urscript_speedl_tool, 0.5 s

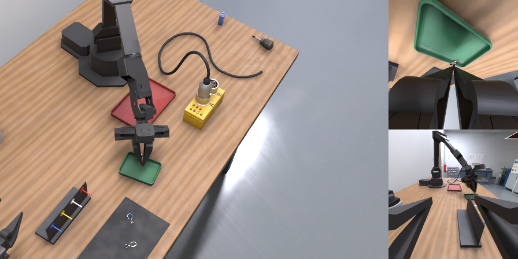R -299 1011 460, 50 5 86, 86 -9 -49, 66. L 2 1114 677, 10 81 -58, 99 0 16, 2. Camera 1172, 11 80 58, 99 -13 0

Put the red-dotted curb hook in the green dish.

speedl(in_tool([0.000, 0.000, 0.000, 0.00, 0.00, 0.00]), a=5) # right
rq_move(0) # right
speedl(in_tool([0.027, -0.001, 0.037, 0.00, 0.08, -0.04]), a=5) # left
rq_move(255) # left
